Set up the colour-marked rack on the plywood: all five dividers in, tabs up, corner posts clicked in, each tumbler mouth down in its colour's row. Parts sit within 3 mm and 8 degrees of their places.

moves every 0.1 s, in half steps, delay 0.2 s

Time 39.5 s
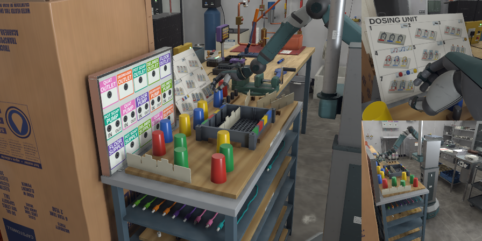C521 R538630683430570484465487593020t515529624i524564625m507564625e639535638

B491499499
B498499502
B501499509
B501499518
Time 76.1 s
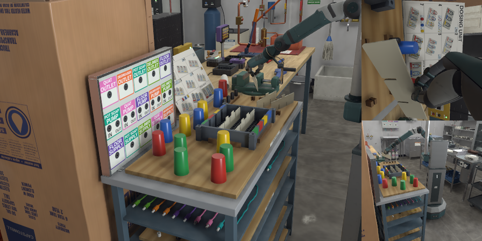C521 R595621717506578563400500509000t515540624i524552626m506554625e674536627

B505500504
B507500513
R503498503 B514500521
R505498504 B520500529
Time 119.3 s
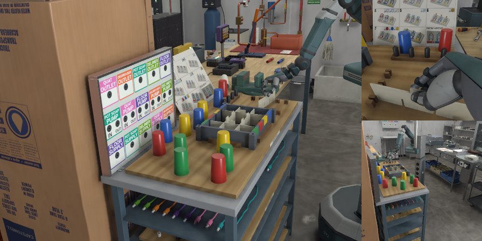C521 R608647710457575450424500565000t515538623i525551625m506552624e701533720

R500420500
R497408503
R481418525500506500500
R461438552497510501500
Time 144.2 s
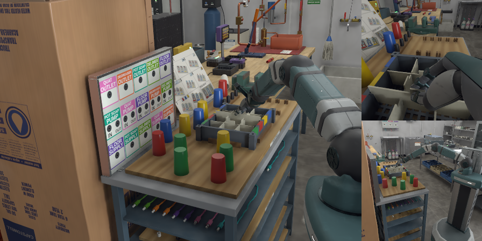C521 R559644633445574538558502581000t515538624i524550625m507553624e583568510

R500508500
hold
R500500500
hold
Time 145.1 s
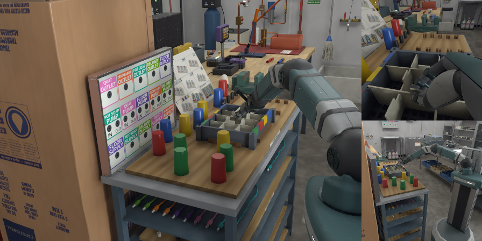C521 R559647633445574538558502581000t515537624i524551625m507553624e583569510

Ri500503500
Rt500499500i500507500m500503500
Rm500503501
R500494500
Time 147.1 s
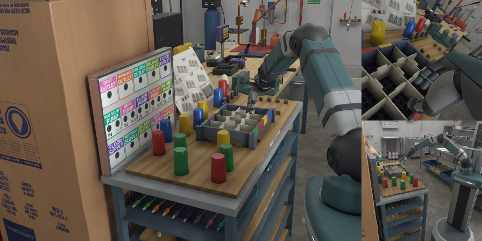C521 R571630609483598508513494599030t515525625i524569625m507570625e587541497

R513498468492478480500
R510500476494484485500
R506500487496490492500
hold
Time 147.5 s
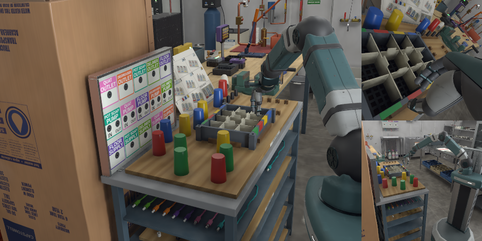C521 R574630602498600501495499600030t515525625i524569625m507570625e587538494

hold
hold
hold
B498500503
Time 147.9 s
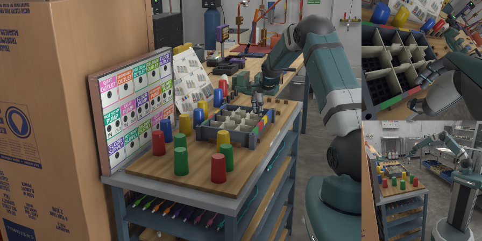C521 R575630601500600499492501600030t515525625i524569625m507570625e587537494

B496500508
B493500514
B489500520
R498500499 B486500526
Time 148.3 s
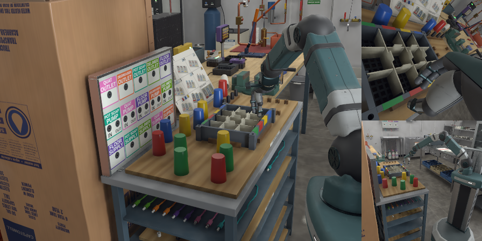C521 R574630600500600499491501600030t515525625i524569625m507570625e587537494

B483500531
B480499536
B477499541
R500498500 B475499546
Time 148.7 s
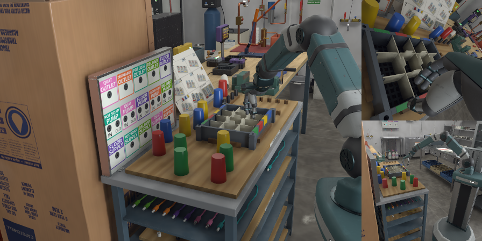C521 R564630595500600499481501598030t515525625i524569625m507570625e589537491

B472499550
R498500499 B469498555
B467498560
B465498563
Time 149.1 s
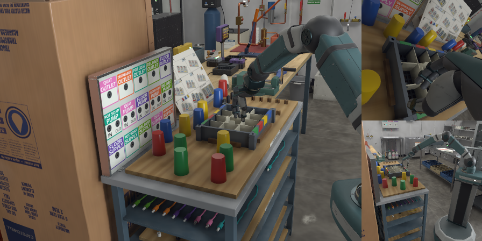C521 R551630586500600499467501594030t515525625i524569625m507570625e591537486

B463498566
B461497570
B460497573
B457497576
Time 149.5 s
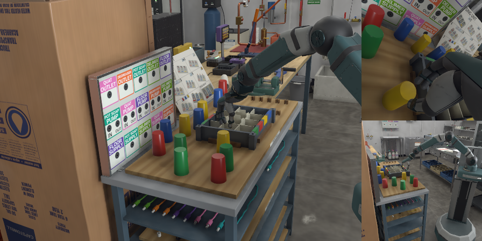C521 R536630571500600499449501586030t515525625i524569625m507570625e595538481

R500500500 B456497577
B455496581
B454496582
B453496582
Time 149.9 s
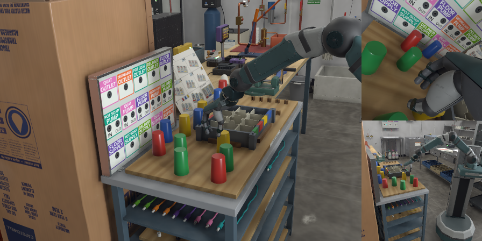C521 R523630550500600499430501571030t515525625i524569625m507570625e601537477

R500500500 B453496583
B453496585
B452496585
B452496586
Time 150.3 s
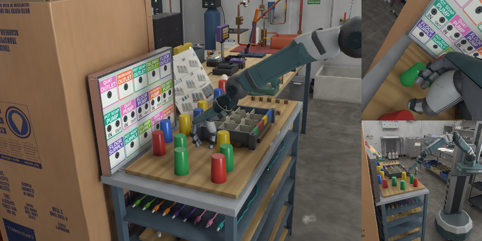C521 R515630524500600499414501551030t515525625i524569625m507570625e609537474

B453496585
B453495584
B454496581
B454496580
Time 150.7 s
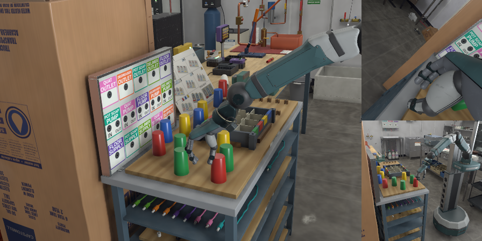C521 R513630497500600499404501527030t515525625i524569625m507570625e618537472

B456496578
B457496576
B459496573
R499500502 B461496570
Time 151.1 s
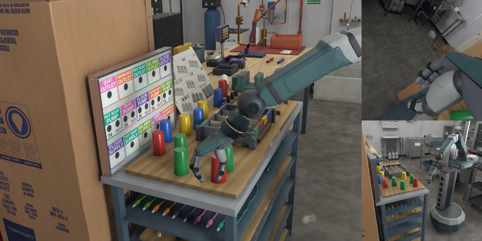C521 R519630472501600500400501503030t515525625i524569625m507570625e626537474

B462496567
B463497562
B466497557
R500500500 B469497554
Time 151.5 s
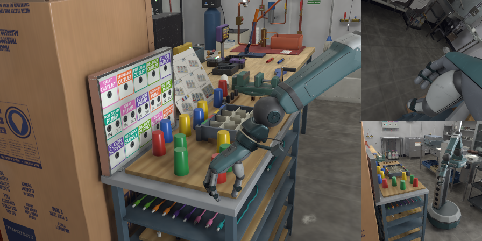C521 R528630452501600500402501481030t515525625i524569625m507570625e632537476

B471498549
B473498542
R499500502 B476498538
B479498533
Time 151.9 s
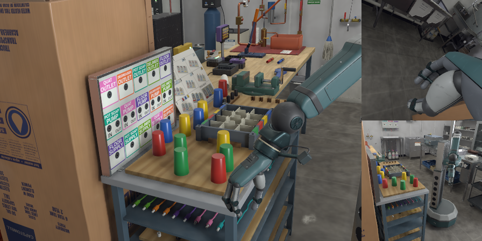C521 R537630439501600500406501467030t515525625i524569625m507570625e636537478

B482499527
R500500500 B485499523
B488499520
R500500500 B491499515
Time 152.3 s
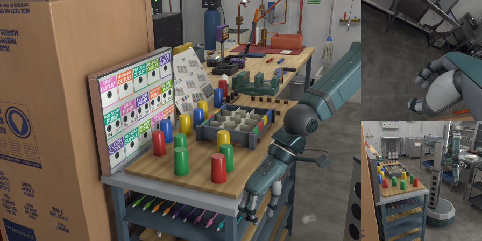C521 R545630431501600500410501456030t515525625i524569625m507570625e639537481

R498500499 B494499510
B497499505
R500500500
hold
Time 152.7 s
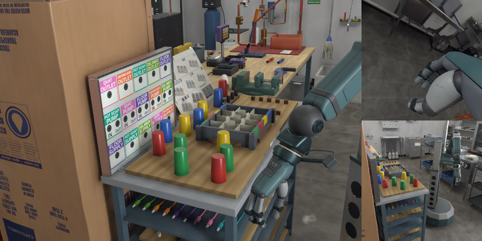C521 R546630430501600500411501454030t515525625i524569625m507570625e640538483

hold
hold
hold
hold
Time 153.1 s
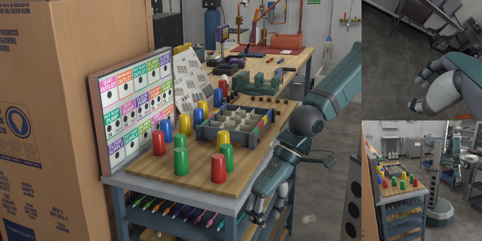C521 R547630429501600500411501454030t515525625i524569625m507570625e640537483

hold
hold
hold
B498500497
B492500491
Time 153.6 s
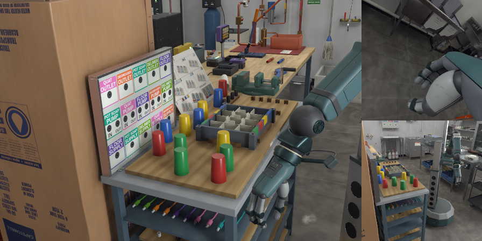C521 R547630429501600500412501453030t515525625i524569625m507570625e640537483

B485500480
B477501466
R498500506 B469502453
B462503444
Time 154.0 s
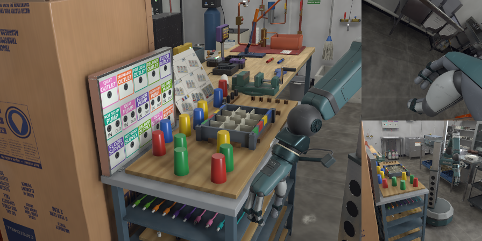C521 R544630436501600500411501455030t515525625i524569625m507570625e637537490

R499498504 B456503437
B450504431
B445505425
B440506421
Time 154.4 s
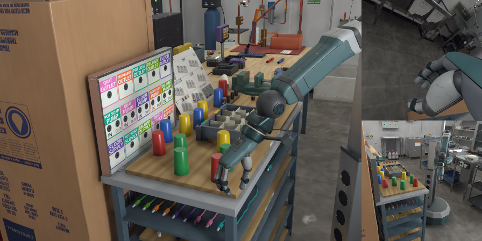C521 R528630475501600500405501468030t515525625i524569625m507570625e628538518

B436507419
R501498503 B433507417
B432508417
B431508418
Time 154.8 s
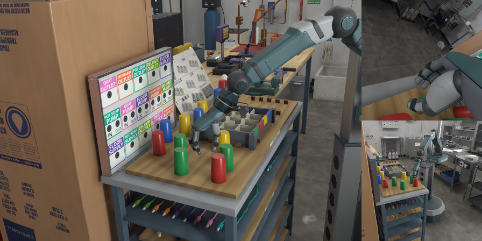C521 R516630532501600500401501488030t515525625i524569625m507570625e622538549

B430508420
R503500499500500500500 B431507423
B433507426
B436506428
